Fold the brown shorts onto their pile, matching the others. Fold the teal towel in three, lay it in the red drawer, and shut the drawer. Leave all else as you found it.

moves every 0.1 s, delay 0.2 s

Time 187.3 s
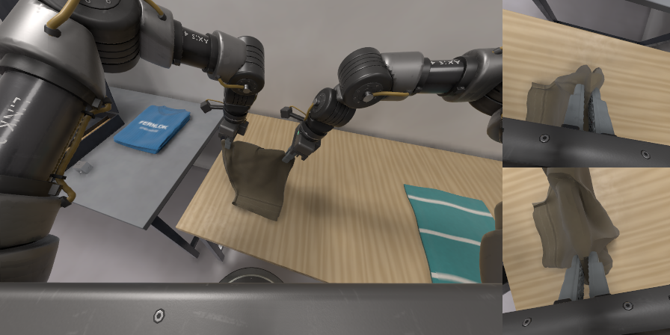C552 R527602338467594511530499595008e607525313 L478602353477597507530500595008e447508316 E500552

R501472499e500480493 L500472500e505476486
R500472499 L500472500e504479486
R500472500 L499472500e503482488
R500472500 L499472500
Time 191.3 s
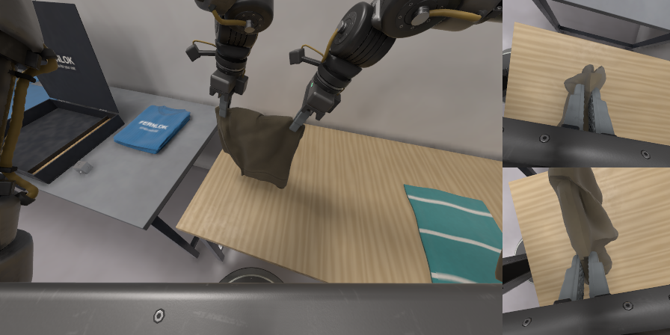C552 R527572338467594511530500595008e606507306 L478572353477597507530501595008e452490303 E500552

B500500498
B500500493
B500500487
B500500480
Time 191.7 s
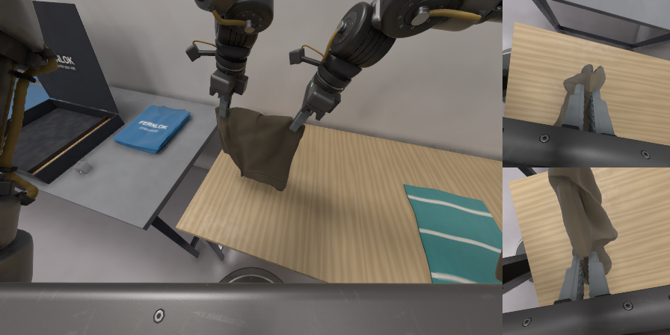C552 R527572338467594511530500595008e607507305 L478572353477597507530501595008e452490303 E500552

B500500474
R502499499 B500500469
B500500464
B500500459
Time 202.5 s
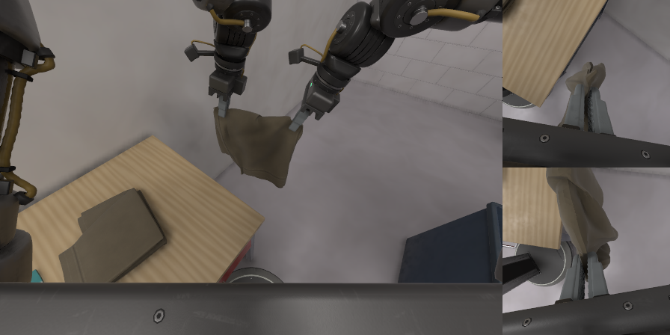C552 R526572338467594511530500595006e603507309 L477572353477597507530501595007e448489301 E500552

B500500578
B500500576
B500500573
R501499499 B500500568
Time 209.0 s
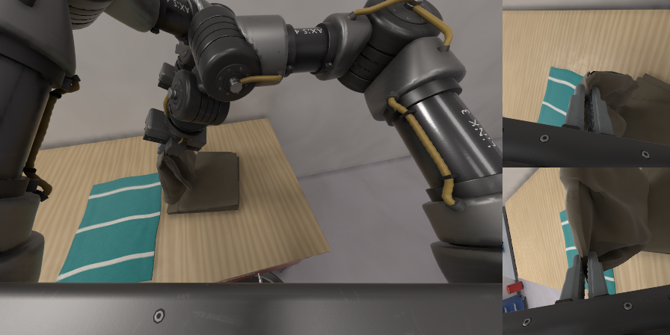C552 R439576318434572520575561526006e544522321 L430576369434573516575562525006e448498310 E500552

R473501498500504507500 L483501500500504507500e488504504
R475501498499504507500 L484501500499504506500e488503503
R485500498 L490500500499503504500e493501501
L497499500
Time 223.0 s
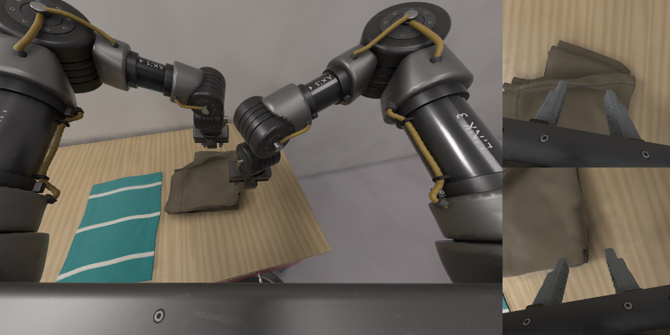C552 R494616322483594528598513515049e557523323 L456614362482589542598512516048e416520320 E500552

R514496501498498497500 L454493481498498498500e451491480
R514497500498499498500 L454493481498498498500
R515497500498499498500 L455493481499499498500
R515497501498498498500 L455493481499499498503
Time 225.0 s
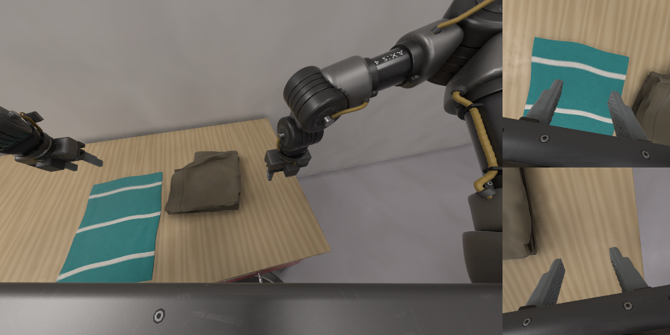C552 R521610324496599517597500523060e579517320 L372601327492594534597499523060e343534254 E500552

hold
hold
R500500500
hold
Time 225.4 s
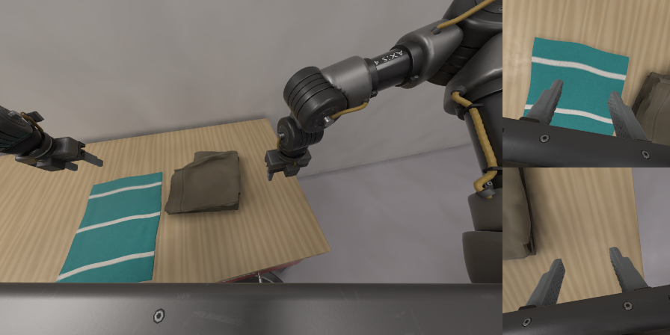C552 R522610324496599517597500523060e579517320 L372601327492594534597500523060e343534255 E500552

hold
B500500498
B500500493
B500500485
B500500476
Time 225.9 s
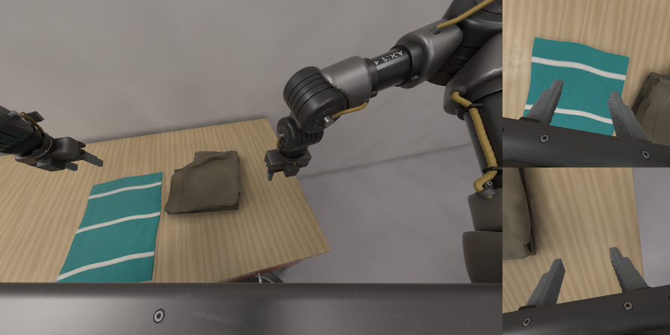C552 R521610324496599517597500523060e579517320 L372601327492594534597500523060e343534255 E500552

R502500500 L502499501 B500500468
B500500461
B500500454
L501500500 B500500448
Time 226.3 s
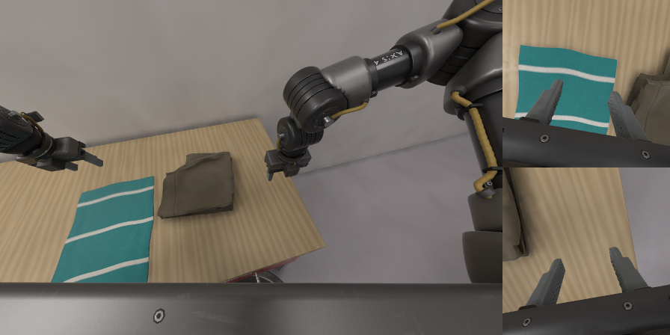C552 R522610324496599517597500523060e581517319 L372601327492594534597500523060e344534258 E500552

B500500442
R501500500 B500500436
L501499501 B500500431
B500500427
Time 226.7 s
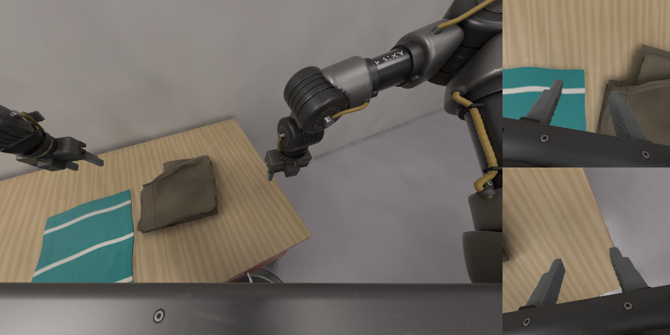C552 R522610324496599517597500523060e582517318 L372601327492594534597500524060e345533259 E500552

R501500499 B500500424
B500500422
L501500499500501500500 B500500419
L501500500 B500500417
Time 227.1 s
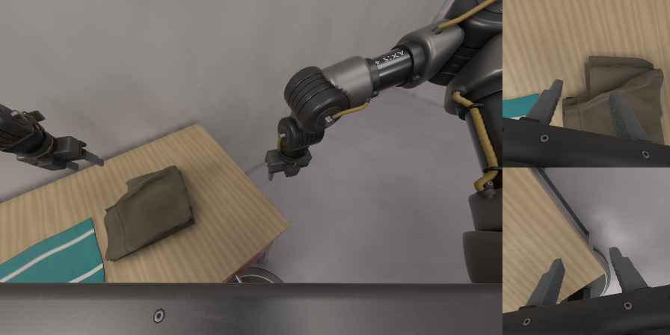C552 R522610324496599517597500523060e582517317 L372601327492594533597500524060e345533260 E500552

B500500417
B500500418
B500500419
B500500421
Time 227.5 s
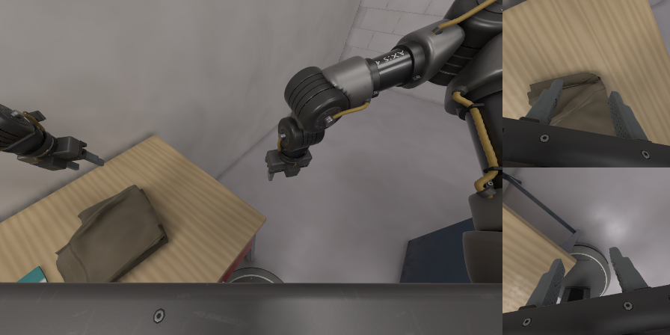C552 R522610324496599517597500523060e582517317 L372601327493594533597500523060e345533260 E500552

L500499499 B500500425
B500500428
B500500432
B500500438
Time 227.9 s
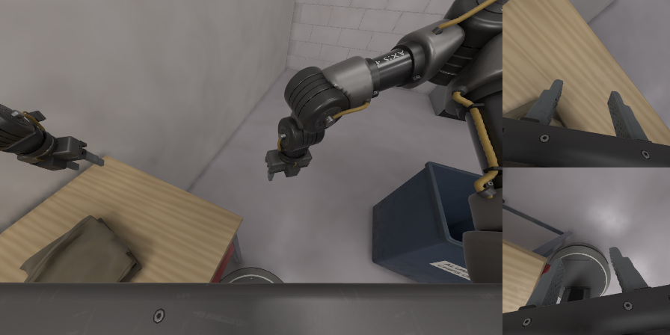C552 R522610324496599517597500523060e582517318 L372601327493594533597500523060e344533259 E500552

B500500444
B500500450
R499500500 L499500499 B500500456
B500500462
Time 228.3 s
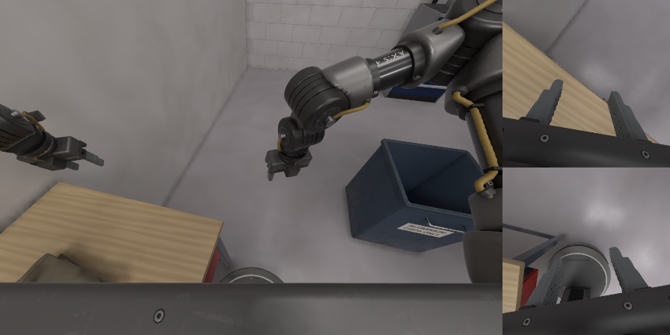C552 R522610324496599517597500523060e581517318 L372601327493594533597500523060e344533258 E500552

B500500470
L499500499500499500500 B500500478
B500500487
R499499500 L499500498 B500500495
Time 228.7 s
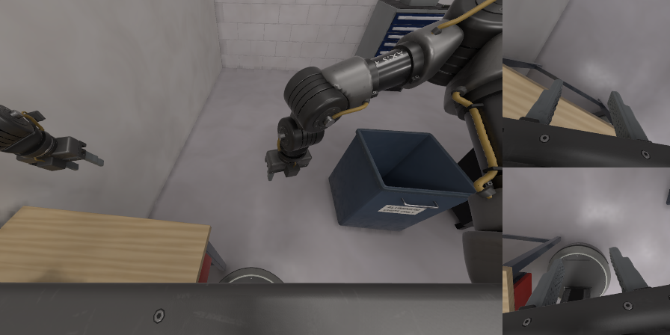C552 R522610324496599517597500523060e580517319 L372601327492594533597500523060e343533256 E500552

B496500499
B488500500
B479500500
B470500500
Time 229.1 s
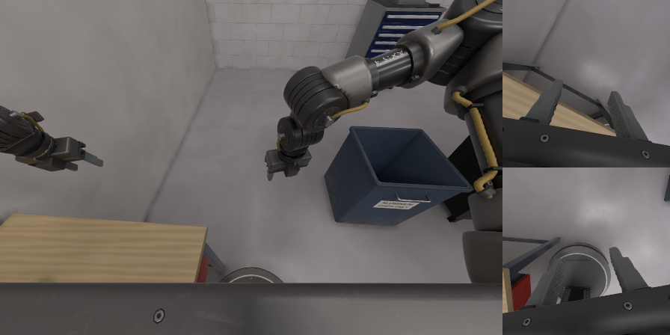C552 R522610324496599516597500523060e579517318 L372601326492594533597500524060e343534253 E500552

B461500500
R500499497 B454500500
B448500500
B442500500
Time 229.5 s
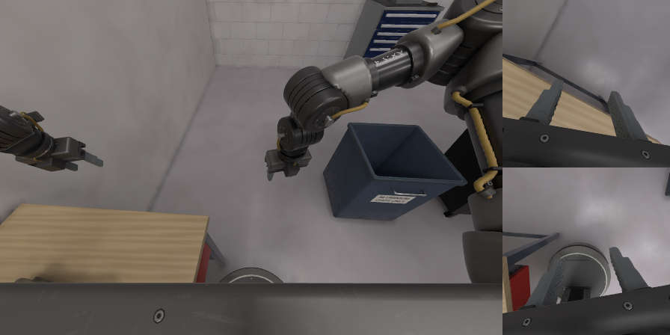C552 R522610324496599517597500523060e579517317 L372601327492594533597500524060e343534252 E500552

B437500500
B435500500
B431500500
B431500500
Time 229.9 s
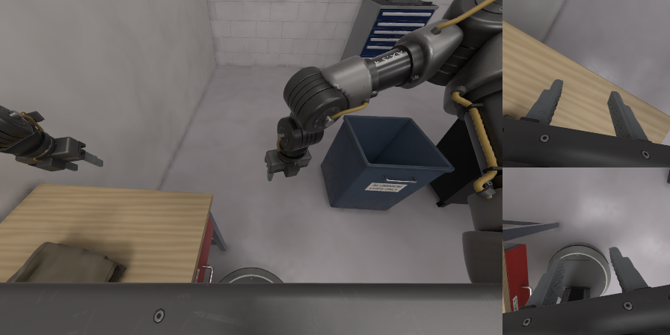C552 R522610324496599517597500523060e579517316 L372601327492594533597500523060e343534251 E500552

B431500499
B433500499
B436500500
B440500500
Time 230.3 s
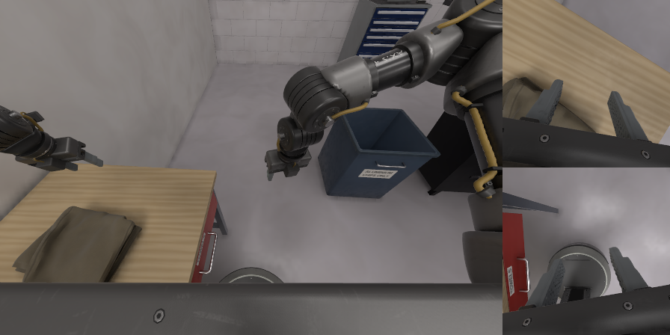C552 R522610324496599517597500523060e579517316 L372601327492594533597500523060e343534251 E500552

B445500500
B451500500
B458500500
R500501502 B465500499
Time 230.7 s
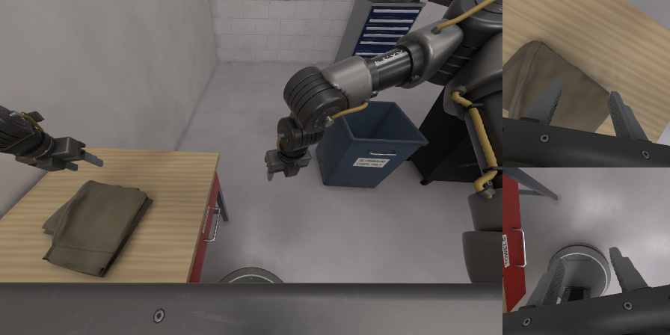C552 R522610324496598517597500523060e579517318 L372601327492594534597500523060e343534253 E500552

B474500500
B483500500
hold
B499500506
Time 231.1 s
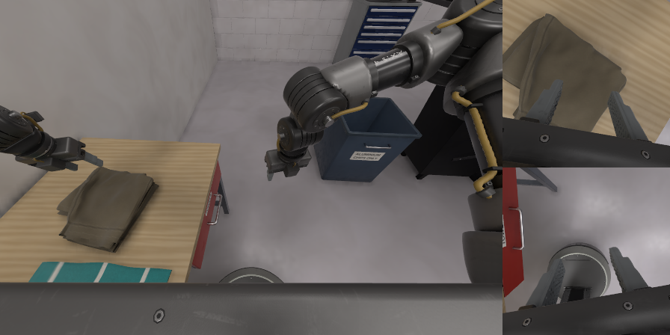C552 R521610324496598517597500523060e579517320 L372601327492594534597500523060e343534255 E500552

B500500519
B500500534
R498499498 L498499497 B500500548
B500500559
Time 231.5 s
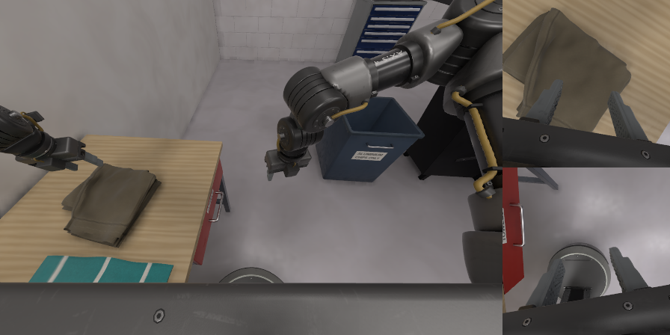C552 R521611324496599517597500523060e576517320 L372601326492594533597500524060e342534252 E500552

L498500499 B500500566
R499500501 B500500570
R500500500500499500500 B500500571
B500500568
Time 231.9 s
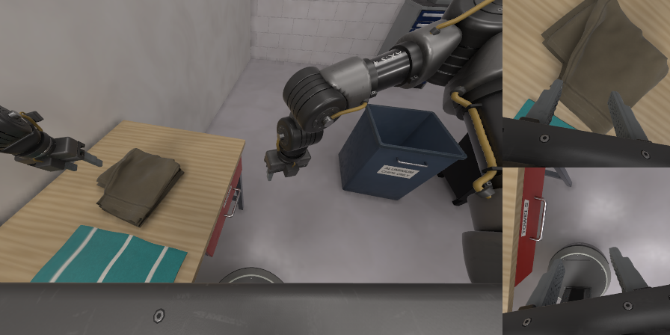C552 R521610324496599517597500523060e576517322 L371601326492594533597500523060e342534250 E500552

R500499499500500500500 L500500498 B500500561
L501500499 B500500552
B500500540
R502500501 L502499501 B500500525
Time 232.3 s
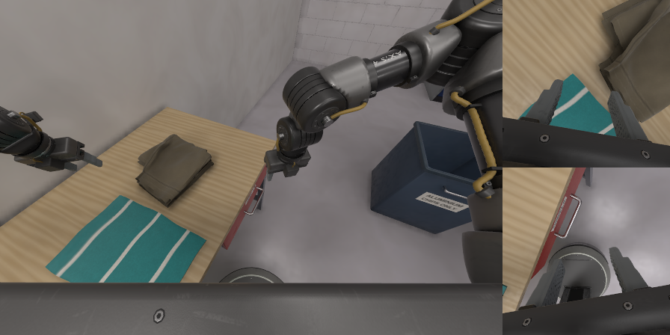C552 R521610324496599517597500524060e577517322 L371601326492594533597499523060e343534252 E500552

R503500500 L502499501 B500500510
L502499502
hold
hold
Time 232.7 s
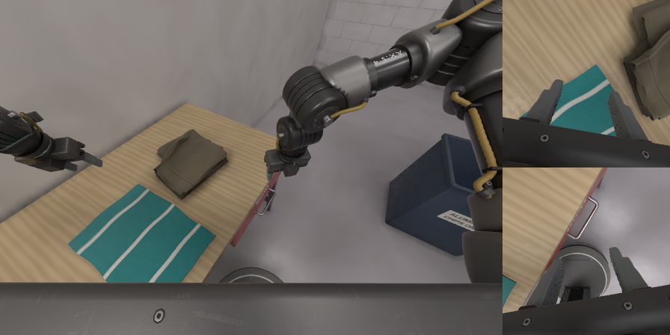C552 R522610324496599517597499524060e579517320 L372601327492594533597499523060e343534255 E500552

hold
hold
R504511498502505505497
R507522496504510510495
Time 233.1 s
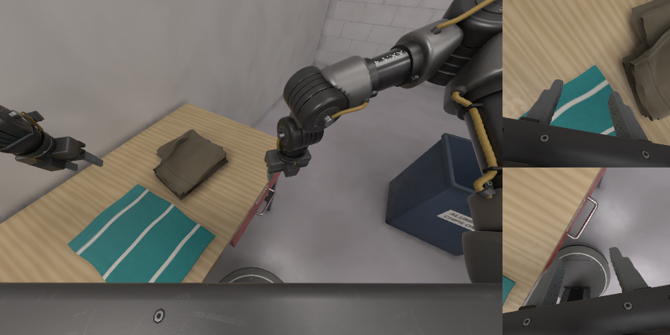C552 R521610324496599517597500524060e579517320 L372601327492594533597500524060e343534255 E500552

R509527495505511511500
R509526496506511511497
R508525496506512511500
R508525495505512512500
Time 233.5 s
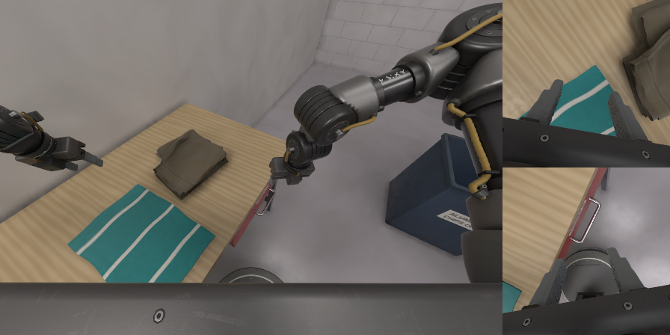C552 R524619323486596524599511511052e587528321 L372601327492594533597500523060e343534255 E500552

R509526495505512512500
R510526496505511511495
R509526496505511511500
R508525495506512512500
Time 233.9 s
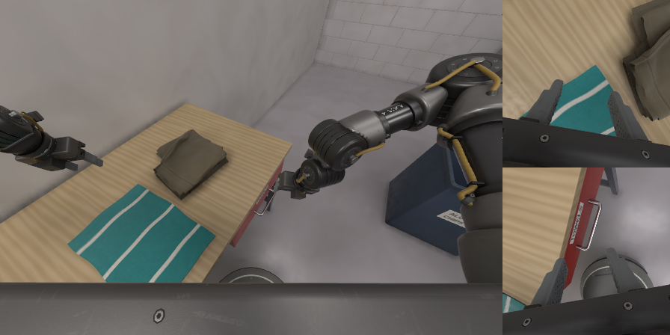C552 R528630321475591534596528495048e598545321 L372601327492594533597500523060e343534255 E500552

R508525495506511511500e535551480
R507525496505511511496e544559467
R501525500505510511500e543566454
R494526503505509510497e536571446
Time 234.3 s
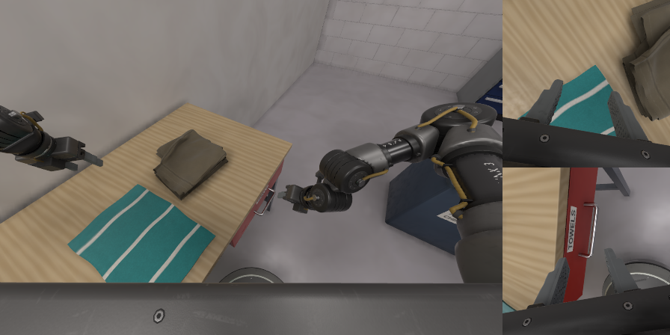C552 R531642319467583546588545482043e613567312 L372601327492594533597500523060e343534255 E500552

R491525505505509509500e527572440
R490523506505508508500
R491522507505508508500
R491525508506509509500
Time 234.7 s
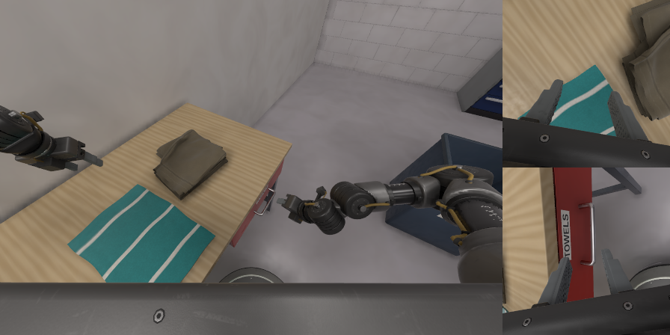C552 R529653320464575556577557473040e623596289 L372601327492594533597500523060e343534255 E500552

R491528509507510510496
R491529509507510511500
R490527508507510510500
R493515505505506506500
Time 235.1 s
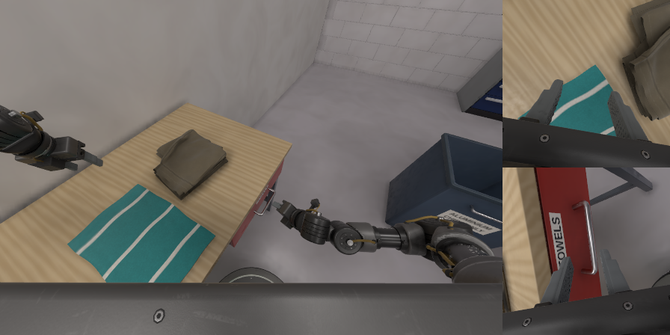C552 R525666322463567565565568467036e618618271 L372601327492594533597500523060e343534255 E500552

hold
hold
hold
hold
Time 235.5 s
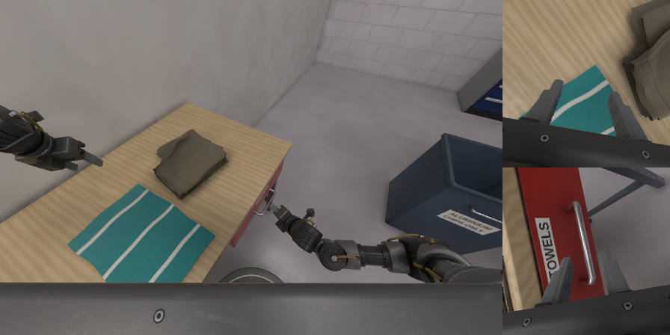C552 R523671324464561571558574465036e614622267 L372601327492594533597500524060e343534255 E500552

hold
hold
R499499501
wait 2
R500500500500500500492
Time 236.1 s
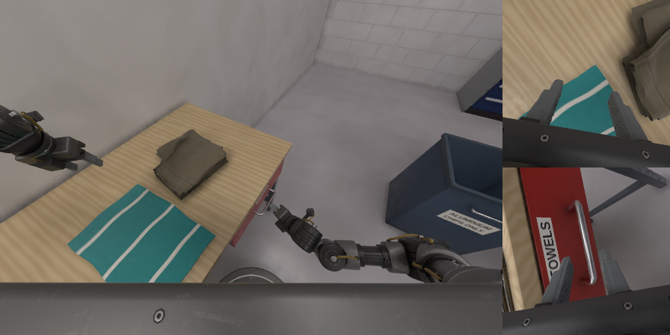C552 R523671324464560571557574466036e613622267 L372601327492594533597500523060e343534255 E500552

R499501501
R499502502
R498503503
R498503504
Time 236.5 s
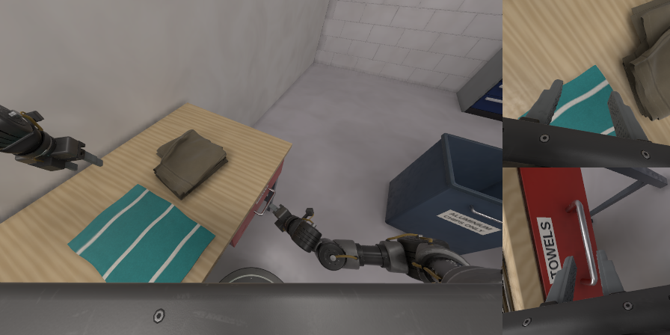C552 R522672324464561571557574466028e613623268 L372601327492594533597500523060e343534255 E500552

R498503505
R499503504
R499504504
R498504504
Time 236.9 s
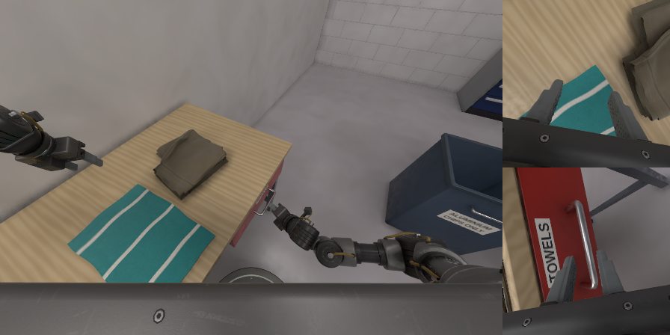C552 R522673326464561571557574466028e612623268 L372601327492594533597500524060e343534255 E500552

R498503504
R498503504
R498503504
R498503504e497498506
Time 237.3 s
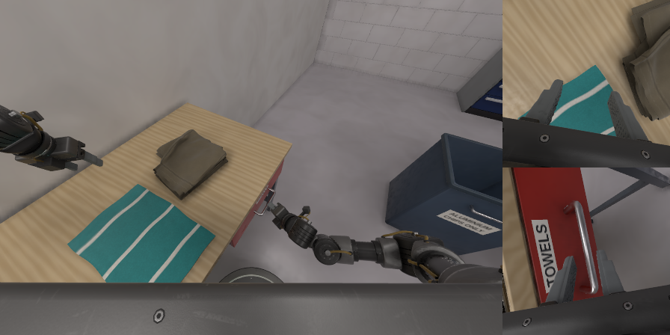C552 R521675328464560571557574466028e611623270 L372601327492594533597500523060e343534255 E500552

R498504504
R498504504
R499503504
R499503504
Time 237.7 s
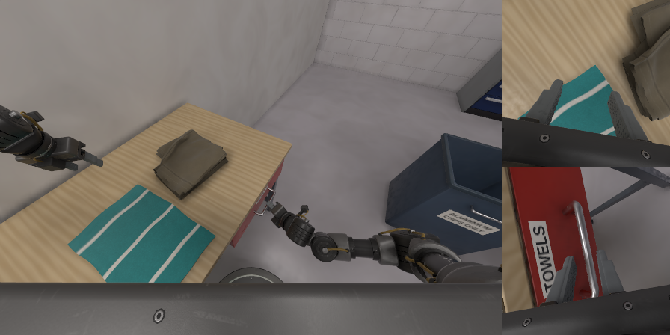C552 R520677330464560571557574466028e610623271 L372601327492594533597500523060e343534255 E500552

R498504503
R498503503
R498503504
R498503504
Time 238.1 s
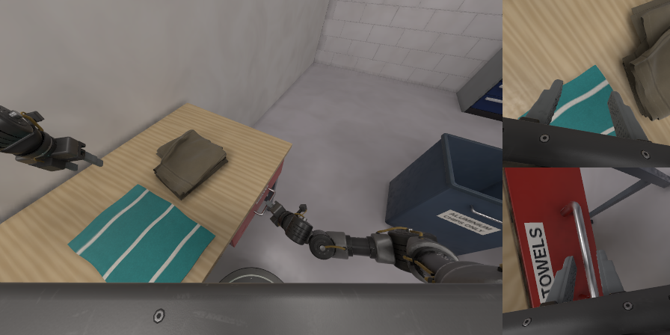C552 R519678331464560571557574466028e609623272 L372601327492594533597500523060e343534255 E500552

R498503504
R498503504
R498504504
R498504504
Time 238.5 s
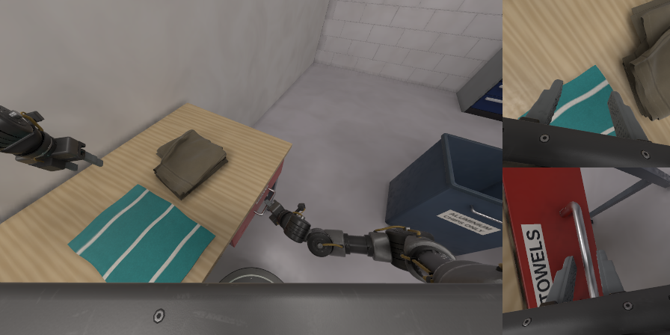C552 R518679333464560571557574466028e607623273 L372601327492594533597500524060e343534255 E500552

R498503504
R498503504
R498503504
R498503504
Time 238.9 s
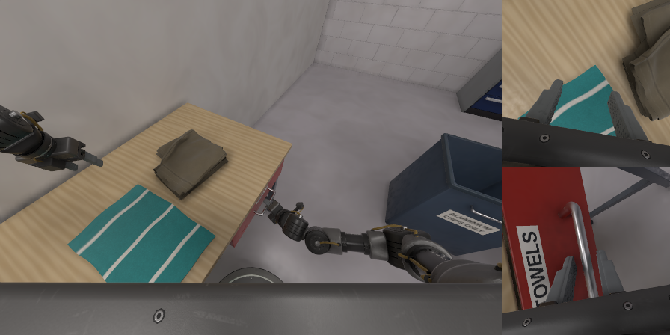C552 R517681335464560571557574466028e606624274 L372601327492594533597500524060e343534255 E500552

R499502502
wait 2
R500500500
hold
R500500500
hold
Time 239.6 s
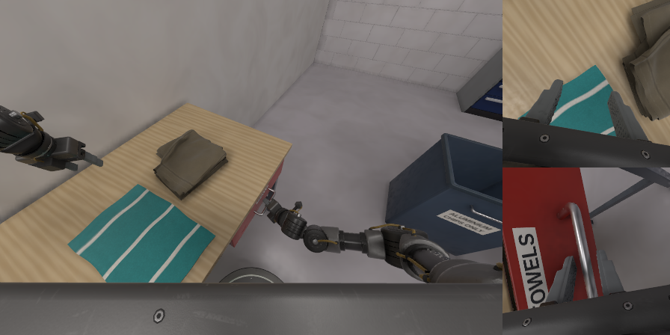C552 R517682336464560571557574466028e605624274 L372601327492594533597500523060e343534255 E500552

hold
R501500500500500500472
hold
hold
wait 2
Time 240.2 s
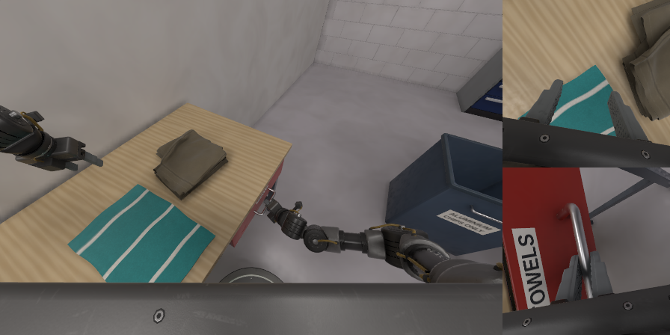C552 R517682336464560571557575466012e605624274 L372601327492594533597500523060e343534255 E500552

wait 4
R503501498
R505501497
R506500496
R507500496
R507500495
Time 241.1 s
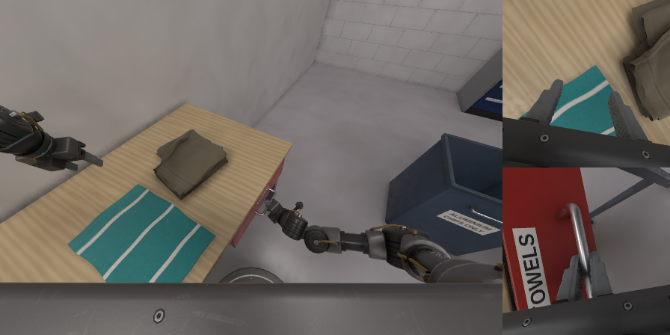C552 R518682336464560571557575466012e606624274 L372601327492594533597500523060e343534255 E500552

R507500495
R507500496
R507500496
R507500496
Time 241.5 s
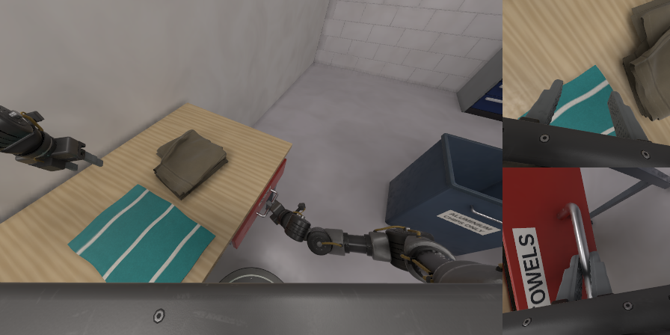C552 R520682334463560571557575466012e608623272 L372601327492594533597500524060e343534255 E500552

R507500496
R507500496
R507500496
R507500496
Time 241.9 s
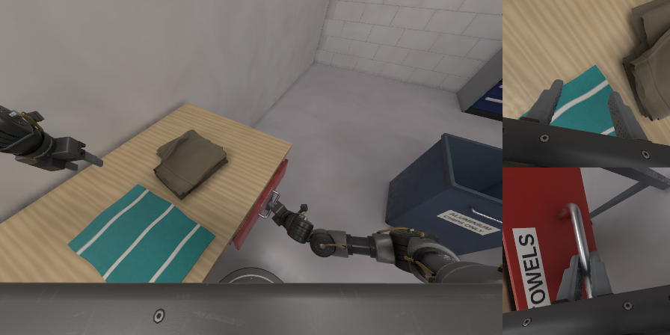C552 R522682333463560571557575466012e610623271 L372601327492594533597500523060e343534255 E500552

R507500496
R507500496
R507500496
R507500496
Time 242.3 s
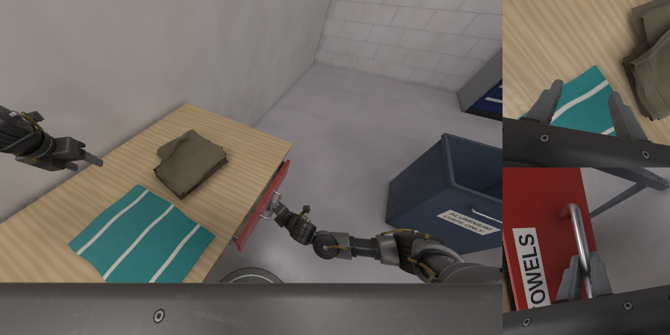C552 R524682332463560571557575466012e612622270 L372601327492594533597500523060e343534255 E500552

R507500495
R507500495
R507500496
R506500496
